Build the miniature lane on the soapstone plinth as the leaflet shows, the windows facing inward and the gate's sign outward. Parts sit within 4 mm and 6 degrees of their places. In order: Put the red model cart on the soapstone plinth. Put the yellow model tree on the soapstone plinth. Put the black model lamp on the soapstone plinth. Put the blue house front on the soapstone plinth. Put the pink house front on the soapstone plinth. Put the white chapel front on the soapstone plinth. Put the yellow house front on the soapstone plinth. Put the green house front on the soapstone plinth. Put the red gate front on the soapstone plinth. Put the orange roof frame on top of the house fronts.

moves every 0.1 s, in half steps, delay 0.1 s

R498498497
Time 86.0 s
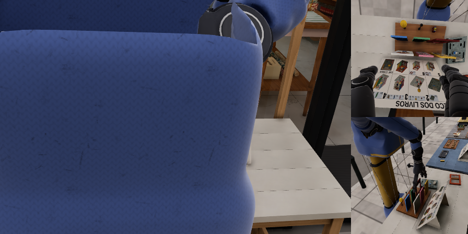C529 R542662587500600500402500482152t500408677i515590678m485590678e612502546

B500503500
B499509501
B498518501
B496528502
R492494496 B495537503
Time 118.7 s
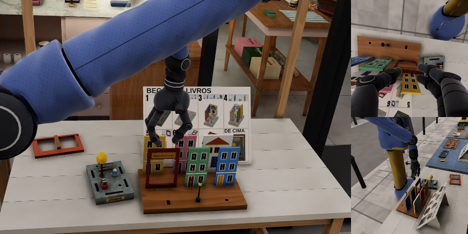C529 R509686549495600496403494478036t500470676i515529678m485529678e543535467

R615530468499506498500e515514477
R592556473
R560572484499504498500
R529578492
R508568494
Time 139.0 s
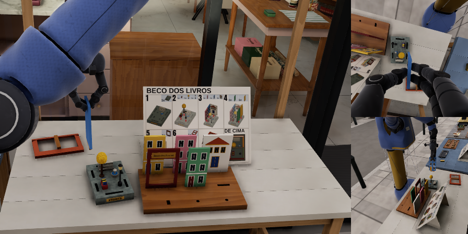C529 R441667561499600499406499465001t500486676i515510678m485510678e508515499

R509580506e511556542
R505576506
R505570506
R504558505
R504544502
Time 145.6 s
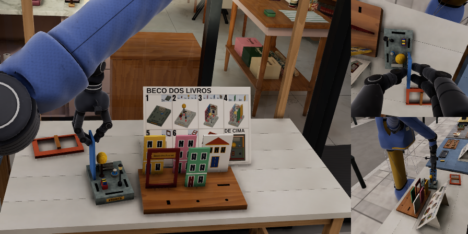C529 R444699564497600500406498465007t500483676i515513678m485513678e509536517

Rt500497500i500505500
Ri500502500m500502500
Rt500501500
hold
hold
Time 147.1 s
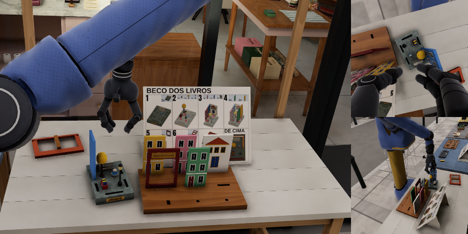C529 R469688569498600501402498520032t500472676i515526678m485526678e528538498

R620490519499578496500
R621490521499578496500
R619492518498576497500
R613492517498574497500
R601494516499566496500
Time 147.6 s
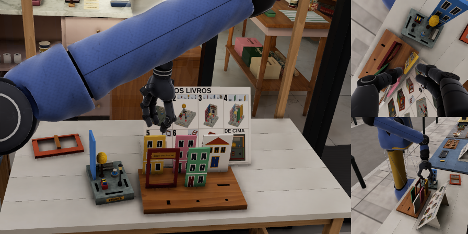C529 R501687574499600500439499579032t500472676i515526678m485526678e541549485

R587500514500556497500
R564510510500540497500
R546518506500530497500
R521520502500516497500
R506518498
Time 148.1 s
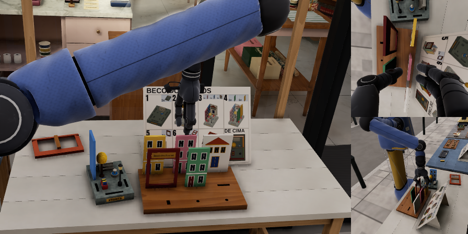C529 R522689578500600500480500598032t500472676i515526678m485526678e546556481

R498508497
R498500497
hold
hold
hold
R499508498t500504500i500495500m500495500
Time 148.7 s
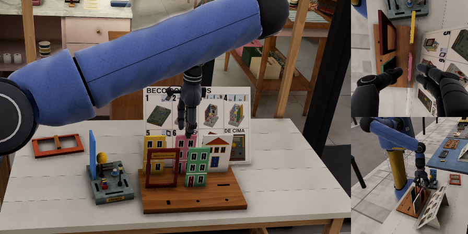C529 R523692578500600500483500598032t500472676i515526678m485526678e547558482

R498520501
R498528501t500504500m500495500
R500528500500498500500t500504500i500495500m500495500
R500524497t500504500i500495500m500495500
R498516497t500504500i500495500m500495500
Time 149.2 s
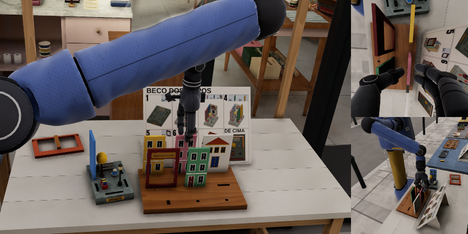C529 R523698579501600500482501598022t500477676i515521678m485521678e546560485

R498506497t500504500i500495500m500495500
Rt500504500i500495500m500495500
Rt500504500i500495500m500495500
Rt500504500i500495500m500495500
Rt500504500i500495500m500495500
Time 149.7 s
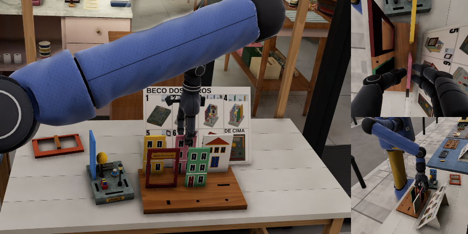C529 R523701579500600500482500598008t500483676i515514678m485514678e546561485

Rt500499500i500499500m500494500
Rt500509496i500493497m500492497
Rt500520491i500485493m500485493
Rt500529485i500479489m500481489
hold
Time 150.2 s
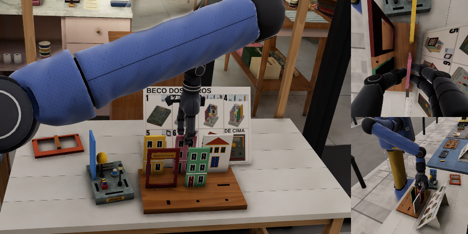C529 R523701579500600500482500598003t500484676i515511678m485509678e546561485

Ri500478490m500479490
Rm500479490
hold
hold
R498484497
R498472497
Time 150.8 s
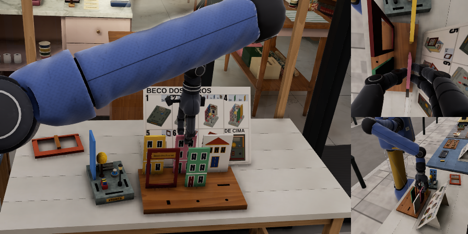C529 R523701579500600500482500598002t500486676i515510678m485510678e546561485

R498466497
R498472497
R498482497
hold
hold
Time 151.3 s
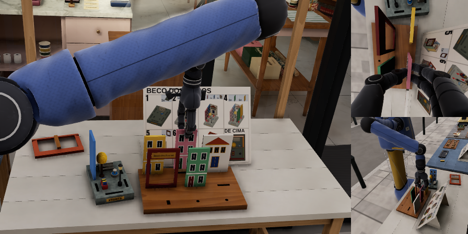C529 R523695579500600500482500598001t500486676i515510678m485510678e546559483

hold
hold
R498480497e495492504
R498464497e494484499
R499442498
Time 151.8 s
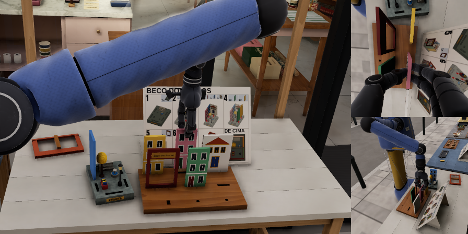C529 R523693579500600500482500598001t500486676i515510678m485510678e546558483

R498424497
R498402497
R498386497
R499376498
R495368496
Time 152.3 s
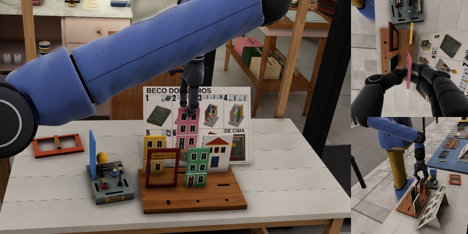C529 R523670579500600501482500598001t500486676i515510678m485510678e545549477

R479374488499490498500
R459388478500476500500e472430481
R427436464500456500500e464422484
R402486450498440501500e472444488
R389522442498432501500
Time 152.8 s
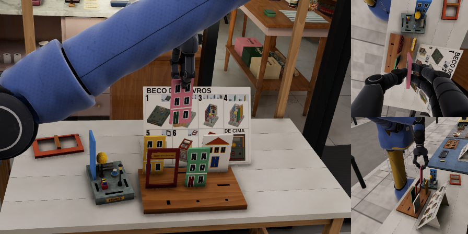C529 R512646574501600501460499592001t500486676i515510678m485510678e539531470

R392540443500430503500
R393546444500430503500
R393546444500432503500e507522517
R387544443500432503500e508526524
R387546443501432504500e498518531
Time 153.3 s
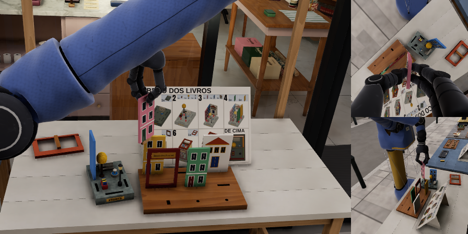C529 R484657559500600501414499551001t500486676i515510678m485510678e537528470

R391544445501432504500
R391544445500432503500
R392548447498432504500
R399556452498434504500
R424570471499444506500
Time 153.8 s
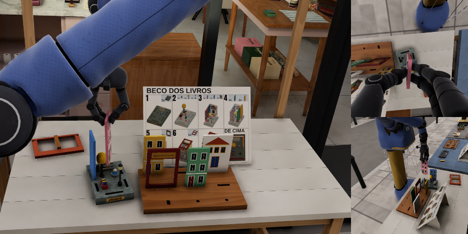C529 R456670545498600499400498492001t500486676i515510678m485510678e530527483

R452582488501456504500
R485578506501474504500
R506566515500486503500
R513550515
R511534509
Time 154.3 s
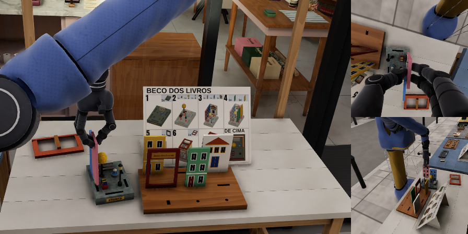C529 R449689545497600497407496464001t500486676i515510678m485510678e523533500

R505522504
R500512500
R497504500
hold
hold
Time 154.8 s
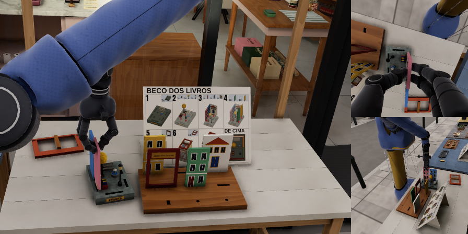C529 R450694546496600498407496464001t500486676i515510678m485510678e523537503

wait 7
R499498498
hold
hold
hold
hold
R495500496
R493502497
R496502498
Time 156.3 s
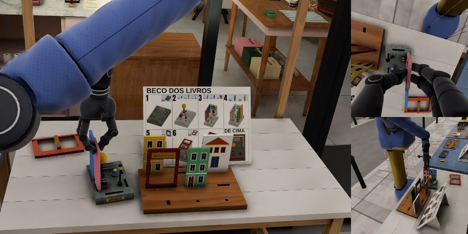C529 R450695546496600498407496464001t500486676i515510678m485510678e523537503

R499502498
R499504498
R498506497
R498506497
R498506497
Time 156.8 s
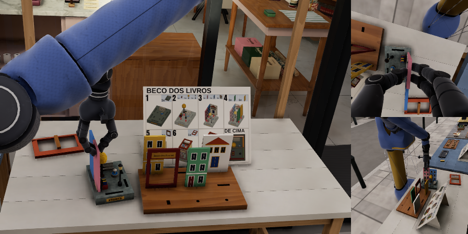C529 R450697546496600498407496464001t500486676i515510678m485510678e523538505

R499508498
R499508498t500525487i500478489m500478489
hold
hold
R498498497
hold
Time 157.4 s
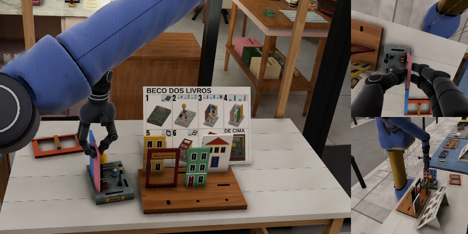C529 R450699546496600498407496464001t500486676i515510678m485510678e522539506

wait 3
Rt500524488m500479490
Rt500512495i500489496m500490496
Rt500499500i500500501m500500501
Rt500498500i500502500m500502500
Rt500498500i500503500m500503500
Rt500497499i500504499m500504499
Rt500495500i500508500m500508500
Rt500495501i500506500
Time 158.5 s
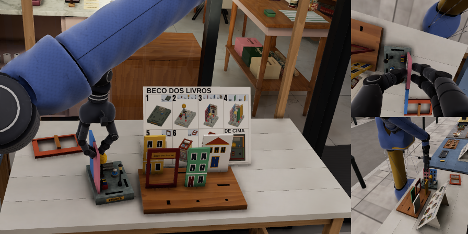C529 R450699546496600498407496464009t500482676i515514678m485514678e522540506

Rt500498501m500505500
hold
hold
hold
hold
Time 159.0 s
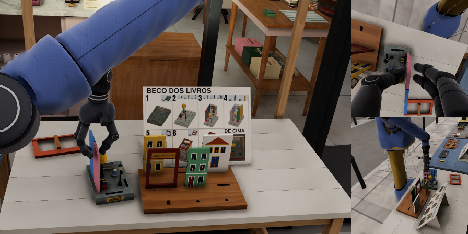C529 R450699546496600498407496464018t500479676i515519678m485520678e522540506

hold
hold
hold
hold
R498482497t500495500i500505500m500505500
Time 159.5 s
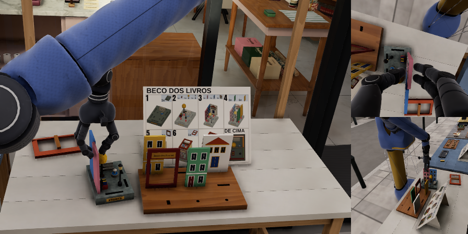C529 R450699546496600498407496464018t500479676i515519678m485520678e522540506

R500466497t500493500i500507500m500507500
R514452502502494499500
R531448509502488499500
R562462521500476500500
R592482532500464500500
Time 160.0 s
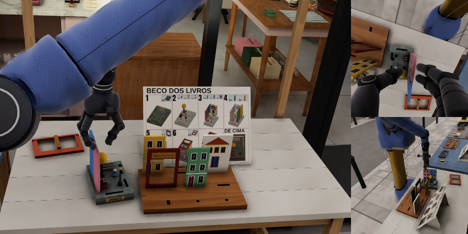C529 R455689548497600498409496458031t500472676i515526678m485526678e526536499

R611494538500458497500
R618494540500456497500
R618492540500454497500
R617492539502454496500e509494479
R618490540502454496500e502488486
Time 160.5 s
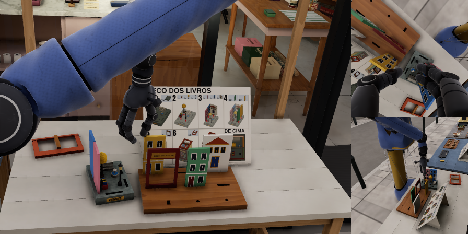C529 R485688559497600497433496426032t500472676i515526678m485527678e535537487

R617490542502454496500e500490493
R619492542503454498500e496494498
R620494539503454498500
R618492540503454498500
R620490539503454498500
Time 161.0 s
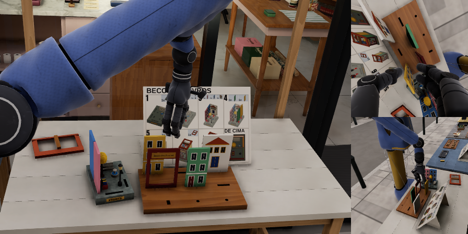C529 R517687570499600498469498405032t500472676i515526678m485527678e534534484

R614490538503456498500
R610492536503458498500
R598496533503462498500
R584502528503468498500
R564510520503476498500
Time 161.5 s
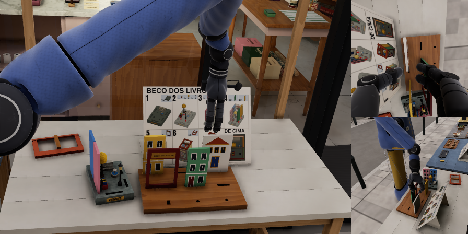C529 R546686581500600499507499400032t500472676i515526678m485527678e531534488

R544518513503482498500
R521522505
R504520499
R499510498502500499500
R498500497
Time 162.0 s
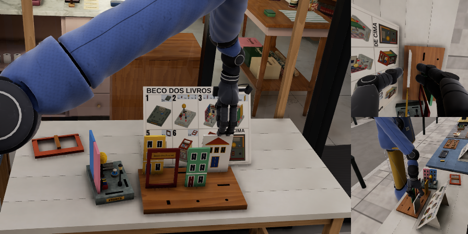C529 R554692584501600500517500402032t500472676i515526678m485527678e531538493

hold
hold
hold
R498508497t500504500i500495500m500496500
R498520497t500505500i500494500m500495500
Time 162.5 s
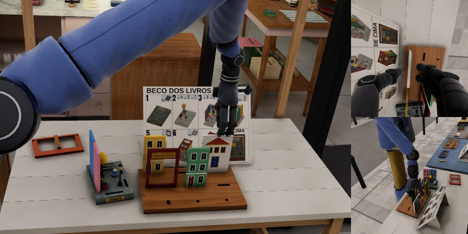C529 R554692584501600500518500402032t500472676i515526678m485527678e531538493

R498530497m500495500
R499530498t500505500i500494500m500495500
R499526496t500505500i500494500m500495500
R498516497i500494500m500495500
Rt500505500i500494500m500495500
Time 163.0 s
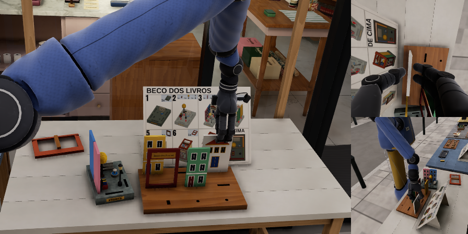C529 R554700584501600500517500402016t500480676i515517678m485519678e532543495

R498498497t500505500i500494500m500495500
Ri500494500m500495500
Rt500505500i500494500m500495500
Rt500499500i500499499m500495500
Rm500495500
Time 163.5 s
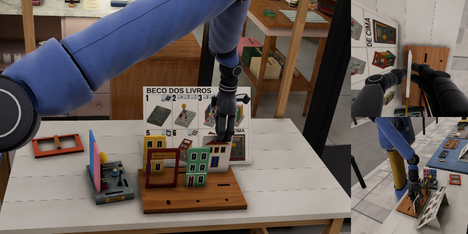C529 R554700584501600500517500402005t500485677i515512679m485513678e532543495

Rt500507497i500493497m500496498
Rt500519492i500485494m500490495
Rt500528486i500478490m500483491
Rt500529485i500477489m500480490
hold
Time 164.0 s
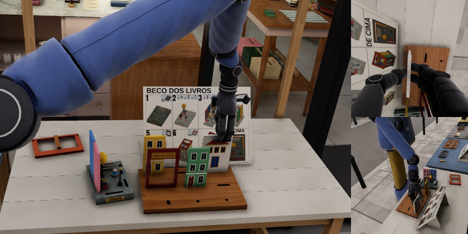C529 R554701584501600500517500402002t500486676i515510678m485511678e532543496

Ri500477489
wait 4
R498494497
hold
hold
hold
R499484498
R498472497
R498466497
R498470497
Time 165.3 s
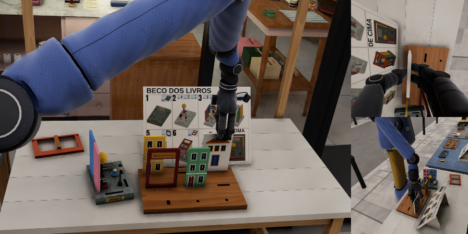C529 R554698584501600500517500402002t500486676i515510678m485511678e532542495

R498480497
hold
R499496498
hold
hold
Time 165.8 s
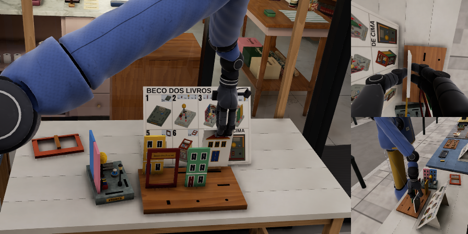C529 R554695584501600500517500402002t500486676i515510678m485511678e532540494

hold
R493480497
R483468497
R456464500500498500500
R427470501500496500500
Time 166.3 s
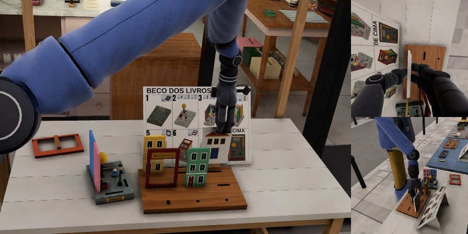C529 R552691584501600500518500402001t500486676i515510678m485511678e531538493

R400470506500496500500
R381470507498496501500
R371472507497496500500
R366472506497494500500
R366472506498494501500
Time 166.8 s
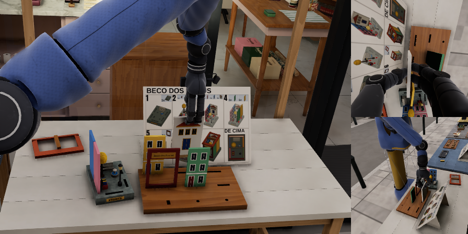C529 R523685586502600500521499402001t500486676i515510678m485511678e524530495

R366470506
R366472506498496501500
R367472507498494501500e448478540
R366472506498494501500e457490539
R366472506e476508535
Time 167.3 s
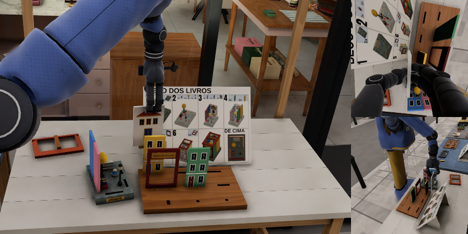C529 R488678587502600499526498403001t500486676i515510678m485511678e512522503

R366476503498496501500e491530536
R372484501498494501500e483528542
R392516484498494501500
R419546470500494500500
R459564461t500526486i500476488m500479489
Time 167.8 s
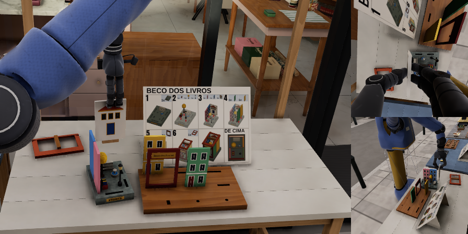C529 R456678587503600498530497405001t500486676i515510678m485511678e504524512

R491564460500498503500
R508554467500498503500
R508538477
R501524487
R498514494
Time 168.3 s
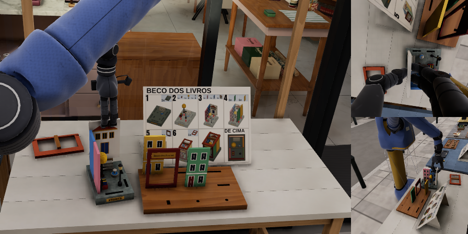C529 R454692579502600498532497405001t500486676i515510678m485511678e505531517

hold
hold
hold
hold
hold
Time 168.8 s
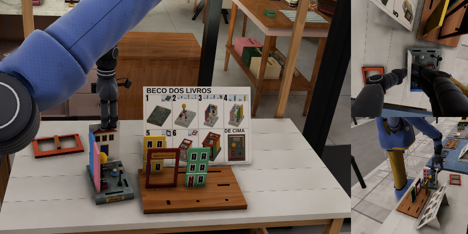C529 R454694579502600498532497405001t500486676i515510678m485511678e505533518

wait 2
R499498498
R500502497
R500504497
R500504497
R499504498
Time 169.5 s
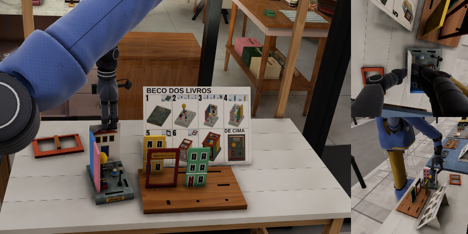C529 R455695579502600498532497405001t500486676i515510678m485511678e505533518

R499504498
R498504497
R498506497
R498508497
R499508498
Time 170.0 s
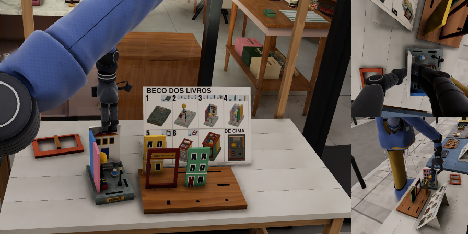C529 R455697579502600498532497405001t500486676i515510678m485511678e505534519

R499504498
R498500497
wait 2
R499498498
Rt500515493i500486494m500488495
Rt500501500i500499500m500499500
Rt500499500i500501500m500501500
Rt500498500i500503500m500503500
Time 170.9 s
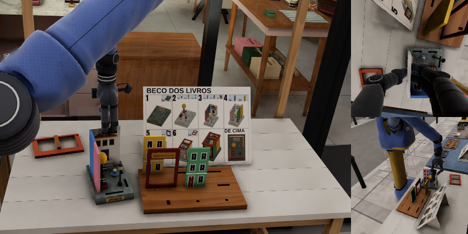C529 R455699579502600498532497405004t500485677i515511678m485512678e505535520

Rt500497499i500503499m500503499
Rt500494500i500508500m500506500
Rt500494500i500507500m500506500
Rt500497500
Ri500502500
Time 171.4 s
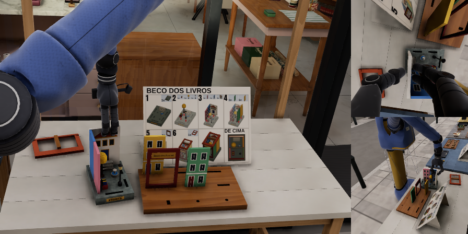C529 R455699579502600498532497405017t500478676i515519678m485518678e505535520

Rt500501500
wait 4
R498498497
hold
hold
hold
R499484498t500493500i500507500m500507500
R502468496
